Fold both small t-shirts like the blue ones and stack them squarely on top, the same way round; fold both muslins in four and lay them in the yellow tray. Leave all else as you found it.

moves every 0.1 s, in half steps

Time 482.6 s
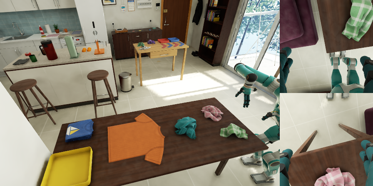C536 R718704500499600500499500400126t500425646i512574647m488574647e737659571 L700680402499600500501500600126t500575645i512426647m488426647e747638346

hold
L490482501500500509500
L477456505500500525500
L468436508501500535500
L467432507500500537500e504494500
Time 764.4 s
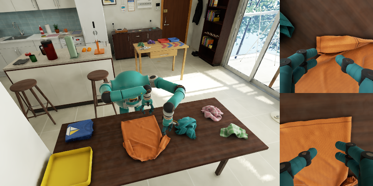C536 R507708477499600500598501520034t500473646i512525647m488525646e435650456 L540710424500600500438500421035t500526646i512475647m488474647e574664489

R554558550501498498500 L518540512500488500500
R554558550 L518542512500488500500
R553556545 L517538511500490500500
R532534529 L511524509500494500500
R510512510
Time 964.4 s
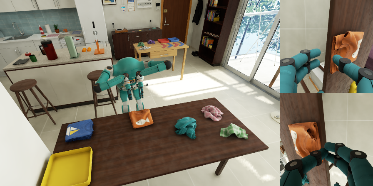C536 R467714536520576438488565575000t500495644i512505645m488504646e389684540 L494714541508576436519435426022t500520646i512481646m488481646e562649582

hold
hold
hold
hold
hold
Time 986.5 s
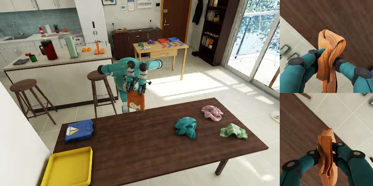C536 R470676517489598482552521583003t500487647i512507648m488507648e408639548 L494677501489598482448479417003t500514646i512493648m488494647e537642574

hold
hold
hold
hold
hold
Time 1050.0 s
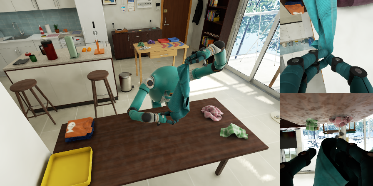C536 R558694444595526520479500598036t500473646i512526647m488526647e473719489 L568587451412526461533475409000t500507646i512495646m488497648e651626515

Rt500505500i500495500m500495500
Rt500505500i500495500m500495500
Rt500505500i500495500m500495500
Rt500505500i500495500m500495500
Rt500505500i500495500m500495500
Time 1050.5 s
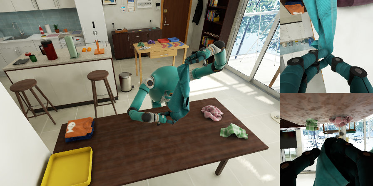C536 R558694444595526520479500598021t500480646i512518647m488519647e473719489 L568587451412526461533475409000t500507646i512495646m488497648e651626515

Rt500505500i500495500m500495500
Rt500505500i500495500m500495500
Rt500505500i500495500m500495500
Rt500505500i500495500m500495500
Rt500505500i500495500m500495500
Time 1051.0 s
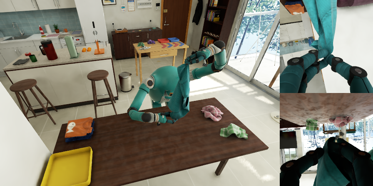C536 R558694444595526520479500598007t500488646i512512647m488512647e473719489 L568587451412526461533475409000t500507646i512495646m488497648e651626515

Rt500505500i500495500m500495500
Rt500505500i500494500m500495500
Rt500505500i500494500m500495500
Rt500505500i500494500m500495500
Rt500506500i500493500m500494500
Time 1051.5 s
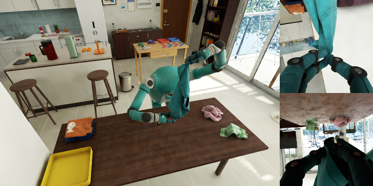C536 R558694444595526520479500598000t500492647i512506648m488507648e473719489 L568587451412526461533475409000t500507646i512495646m488497648e651626515

Rt500507499i500494499m500493499
Rt500507497i500493497m500494498
Rt500513494i500489495m500490496
Rt500516492i500486494m500487494
hold
R501500498i500487494
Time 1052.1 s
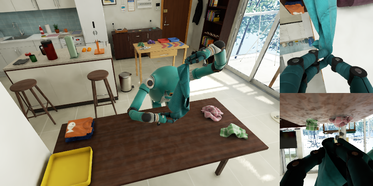C536 R558694444595526520479500598000t500493647i512505648m488505648e473719489 L568587451412526461533475409000t500507646i512495646m488497648e651626515

hold
R501500498
hold
R501500498
hold
R501500498
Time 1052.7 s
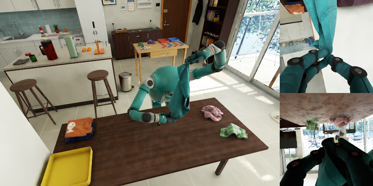C536 R559694444595526520479500598000t500493647i512504648m488505648e473719488 L568587451412526461533475409000t500507646i512495646m488497648e651626515

hold
R501500498
hold
R501500498
hold
R499500497
hold
R501500498
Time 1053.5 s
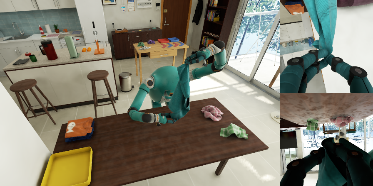C536 R559694443595526520479500598000t500493647i512504648m488505648e474718488 L568587451412526461533475409000t500507646i512495646m488497648e651626515

hold
R501500498
R501500498
hold
hold
hold
R500500500
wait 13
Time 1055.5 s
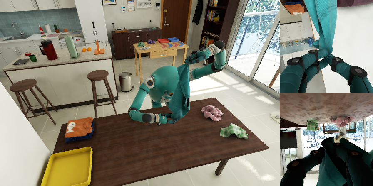C536 R559694443595526520479500598000t500493647i512504648m488505648e474718488 L568587451412526461533475409000t500507646i512495646m488497648e651626515

R479492500492506507500 L519514506502500496500
R459486500481510514500 L539528512504500493500e543508512
R449482502477512517500 L550534516504502493500e551512515
R449482502479512518500 L548534517504502493500
R450484500479512518500 L547536514505502491500
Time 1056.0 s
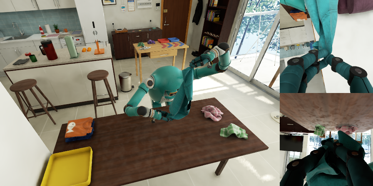C536 R548691443591540505488515598000t500493647i512504648m488505648e465713491 L578594454413532462531476408000t500507646i512495646m488497648e661629518

R452484501479510518500 L546534516505502491500
R451484503479510518500 L546534516504502493500
R452482503479510518500 L546534516504500493500
R460470503477512517500e461458522 L551542515505500491500
R466460504476514519500e465452517 L556550515505502491500
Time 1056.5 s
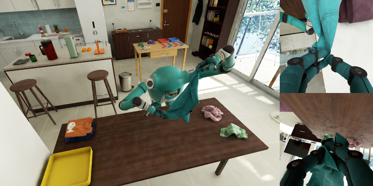C536 R536685443583554486495533594000t500493647i512504648m488505648e454704496 L591605458415540464529477407000t500507646i512495646m488497648e672633522

R470454504475514520500e472450514 L560554515505502491500
R472454505475514520500 L559554517506502489500
R472454505475512520500 L558554516506502489500
R472454505475512520500 L558554516505502491500
R472454505475514520500 L558554516505502491500
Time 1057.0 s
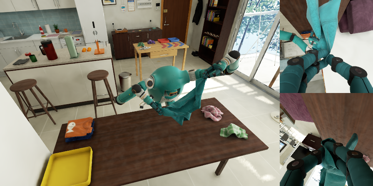C536 R528673444568562462498554584000t500493647i512504648m488505648e448691500 L607620463419548467526479406000t500507646i512495646m488497648e684641529

R474454506475514520500 L559554514505502491500
R487456507475514520500 L554552514506502489500
R502454505475514520500 L549552511506502489500
R511452506475512520500 L547554510505502491500
R511452506473512520500 L548554508505502491500
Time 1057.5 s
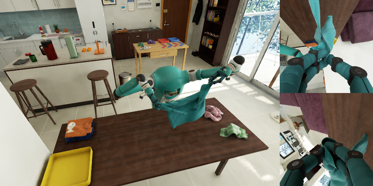C536 R527661445550562439495572569000t500493647i512504648m488505648e445675503 L621635466422556470523481405000t500507646i512495646m488497648e692648536

R510454508473514520500 L547554510506502489500
R510454508476514519500 L547554510506500489500
R510454508476514519500 L549554511505500491500
R512458507476512519500 L545550509505502491500
R507474504484508512500 L527532506
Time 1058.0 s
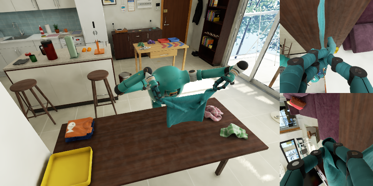C536 R529649446532553421489585552000t500493647i512504648m488505648e450664500 L634649468427563474520483403000t500507646i512495646m488497648e697653543

R502490501 L508510502
hold
L500498500
hold
hold
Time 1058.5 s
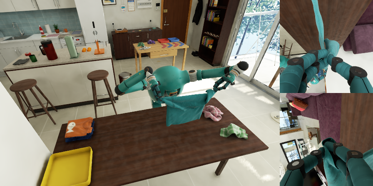C536 R529649446531552421489585552000t500493647i512504648m488505648e451663498 L634649468427563474520483403000t500507646i512495646m488497648e698653543

hold
hold
hold
hold
hold
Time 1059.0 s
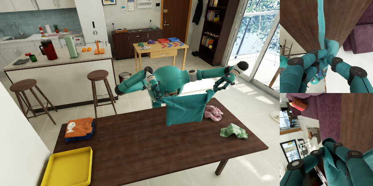C536 R528649446531552421489585552000t500493647i512504648m488505648e451663498 L634649468427563474520483403000t500507646i512495646m488497648e698653543

hold
hold
hold
hold
hold
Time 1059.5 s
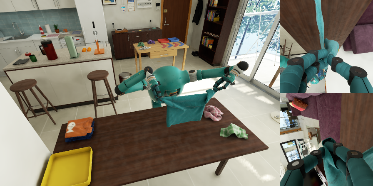C536 R528649446531552421489585552000t500493647i512504648m488505648e451663498 L634649468427563474520483403000t500507646i512495646m488497648e698653543

hold
hold
hold
hold
hold
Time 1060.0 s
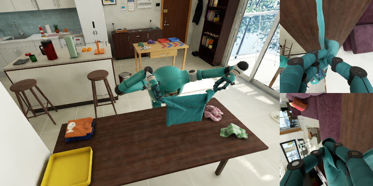C536 R528649446531552421489585552000t500493647i512504648m488505648e451663498 L634649468427563474520483403000t500507646i512495646m488497648e698653543

hold
hold
hold
hold
R496500498 L504500500
R494500499 L506500501
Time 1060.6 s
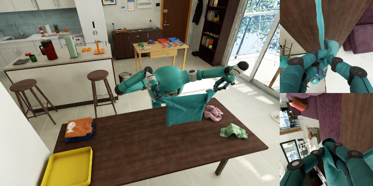C536 R528649446531552421489585552000t500493647i512504648m488505648e451663499 L635649468427563474520483403000t500507646i512495646m488497648e698653543

R492500498 L508500502
R492500498 L508500502
hold
hold
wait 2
B499499500
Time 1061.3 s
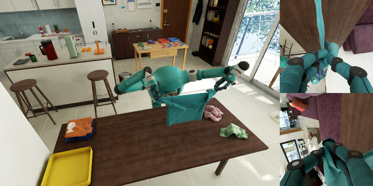C536 R527649446531552421489585552000t500493647i512504648m488505648e450663500 L636649469427563474520483403000t500507646i512495646m488497648e698653544

B494496500
B486492500
R495498504 B477487500
B469482500
B462477500
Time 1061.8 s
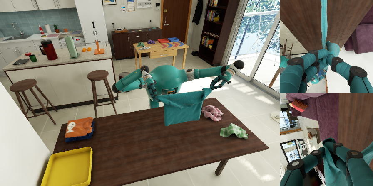C536 R520649453531552421489585552000t500493647i512504648m488505648e442663508 L629649476427563474520483403000t500507646i512495646m488497648e691653551

B456474500
L498498504498498499500 B451471500
Le501492507 B447468500
B444466500
L497498501 B441465500
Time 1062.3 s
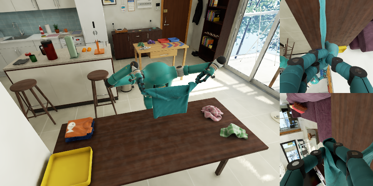C536 R498649476531552421489585552000t500493647i512504648m488505648e421663531 L607649499427563473521483404000t500507646i512495646m488497648e670652575

B440465500
B441465500
B442466500
B445467500
B449469500
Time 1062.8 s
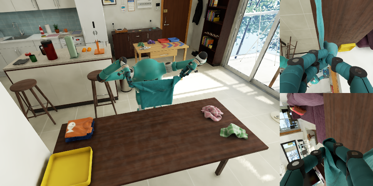C536 R473649503531552421490585552000t500493647i512504648m488505648e396663558 L582649526427563473521483404000t500507646i512495646m488497648e645652602

B453472500
B459476500
B466480500
B473484500
B481488500
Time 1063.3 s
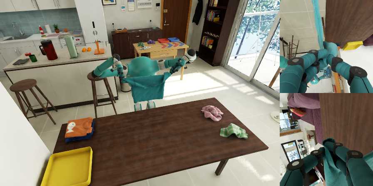C536 R457649521531552420490585552000t500493647i512504648m488505648e379663576 L565649544427563473521482404000t500507646i512495646m488497648e628652620

B489493500
hold
hold
hold
hold
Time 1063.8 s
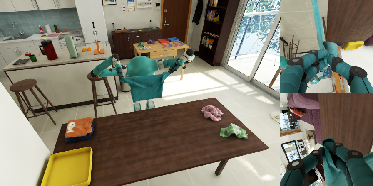C536 R455649523531552421489585552000t500493647i512504648m488505648e377663578 L564649546427563473521483404000t500507646i512495646m488497648e626652622

hold
hold
hold
hold
hold
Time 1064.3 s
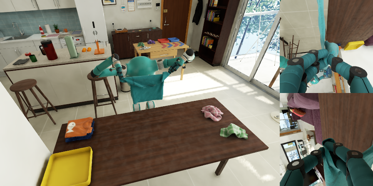C536 R455649523531552421489585552000t500493647i512504648m488505648e377663578 L563649546427563473521483404000t500507646i512495646m488497648e626652622

R500544500502500501500 L500542500501500498500
R498586499504500500500 L500586500500500496500
R497600501506500501500 L502602501500500496500
R499596502e475516537 L502596501500498496500
R501598503504500500500e485546510 L502596501502498496500
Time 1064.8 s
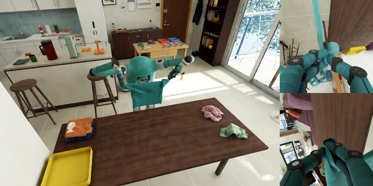C536 R455669523530555422489583554000t500493647i512504648m488505648e370665588 L563669546429565473521482404000t500507646i512495646m488497648e629657628

R497602501506500501500e492564498 L501600498503500495500
R498604499506500501500e491566500 L501604498501500494500
R498604499506500501500e494564503 L500602500500500496500e504508509
R499604502506500501500e494562506 L502602501500500496500e507520508
R498604504505500503500e495558509 L502598501500498496500e506528501
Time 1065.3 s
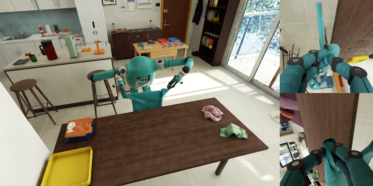C536 R454696523530559425488580559000t500493647i512504648m488505648e368683588 L563696546432568473520482404000t500507646i512495646m488497648e632662631

R499570502504500502500e496538507 L502568501502498496500e504518497
L502526501
hold
hold
R500500500
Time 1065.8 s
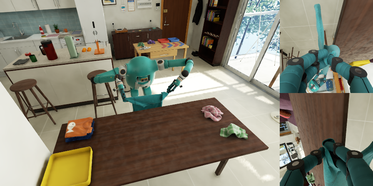C536 R454705524530561426488579560000t500493647i512504648m488505648e368688589 L564705546433570473520483404000t500507646i512495646m488497648e632665631

hold
hold
L503498499
hold
L501500498
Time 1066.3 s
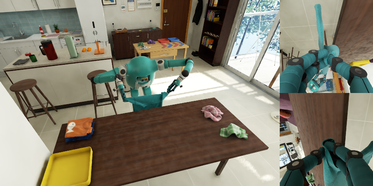C536 R454705524530561426488579560000t500493647i512504648m488505648e368688589 L564705546433570473520483404000t500507646i512495646m488497648e632664631

hold
hold
hold
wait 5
R504500477 L505500478
R507502454 L512500454
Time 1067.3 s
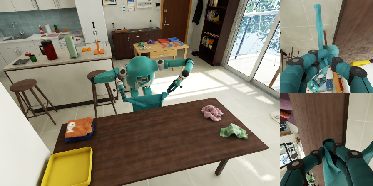C536 R455705522530561426488579560000t500493647i512504648m488505648e368687588 L564705544433570473520483404000t500507646i512495646m488497648e632665629

R511502442 L513500443
R510502444 L512500445
R511500447 L512498445
R511500447 L512498445
R510500444 L512500445
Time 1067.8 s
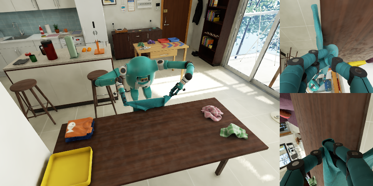C536 R458705507530561426488579560000t500493647i512504648m488505648e375692579 L567705529433570474520483404000t500507646i512495646m488497648e628669617

R510500448 L512500449
R506500469499500502500 L508500468
hold
R500500500500500500500
R499500502
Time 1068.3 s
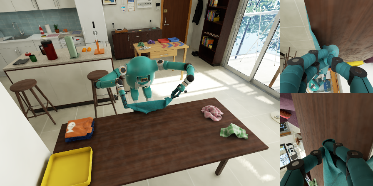C536 R459705500530561426487579560000t500493647i512504648m488505648e379694575 L569705522433570474520483404000t500507646i512495646m488497648e625670611

hold
hold
B501500500
B509500500
B523500500
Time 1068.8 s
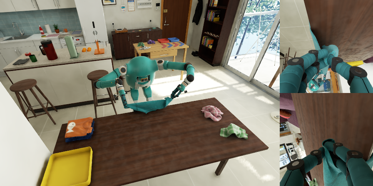C536 R459705499530561426488579560000t500493647i512504648m488505648e379694574 L569705522433570473520482404000t500507646i512495646m488497648e625670610

B538500500
B548500499
B550500499
B543500500
B528500500
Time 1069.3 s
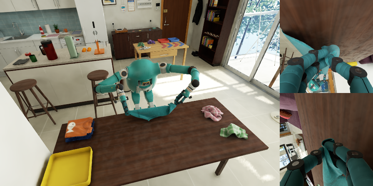C536 R464706476530561427488579561000t500493647i512504648m488505648e384694551 L574706498433570474520483404000t500507646i512495646m488497648e630670587

B511500500
hold
hold
hold
hold
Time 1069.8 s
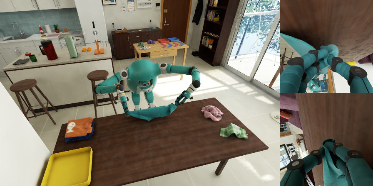C536 R465705474530561426488579560000t500493647i512504648m488505648e384694549 L574705496433570473520483404000t500507646i512495646m488497648e630670584

hold
hold
hold
hold
hold
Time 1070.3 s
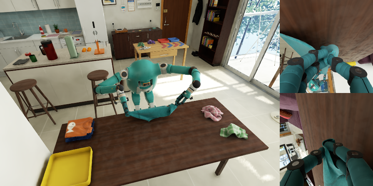C536 R465705474530561426488579560000t500493647i512504648m488505648e384694549 L575705496433570474520483404000t500507646i512495646m488497648e630670584

hold
hold
hold
hold
hold
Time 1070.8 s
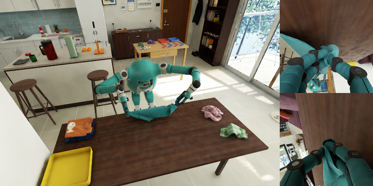C536 R465705474530561426488579560000t500493647i512504648m488505648e384694549 L575705496433570474520483404000t500507646i512495646m488497648e630670584

hold
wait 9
R503498481 L503498481502500501500
R510498462 L509496464504500500500
R513498452 L510498453504500500500
R509498459 L510500457
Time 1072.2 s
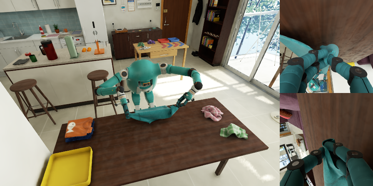C536 R467705466530561427488579560000t500493647i512504648m488505648e388695545 L576705488433570476520486403000t500507646i512495646m488497648e626671578

R502506488 L503508486503500499500
R496518516 L498516517502500496500
R493522530 L494520531501498494500
R493522533 L493522533
R493522533 L492524535500500496500
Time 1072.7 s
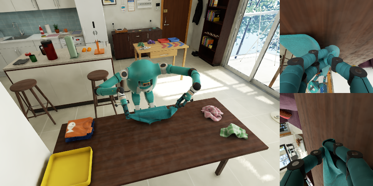C536 R466710471530561426488579560000t500493647i512504648m488505648e386696547 L575710493435572476520486403000t500507646i512495646m488497648e628672580

R492522535502500501500 L494522536500500496500
R490522538504500502500 L493522537502498496500
R490522538504500500500 L492522539503498495500
R493522537 L492522539501500494500
R493522537502500501500e483502523 L493524537500500496500
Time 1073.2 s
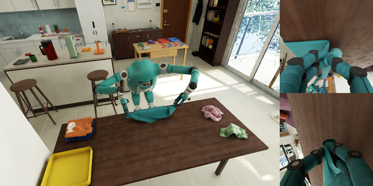C536 R463716481529563428487577562000t500493647i512504648m488505648e381695553 L573716503439576476520486403000t500507646i512495646m488497648e632671588

R492522535504500502500e484502521 L494524536502500496500
R493522530504500500500 L494520531502500496500
R494522528504500500500 L493520530500500496500
R493520530 L494522531501500494500
R493520530504500502500 L494520531
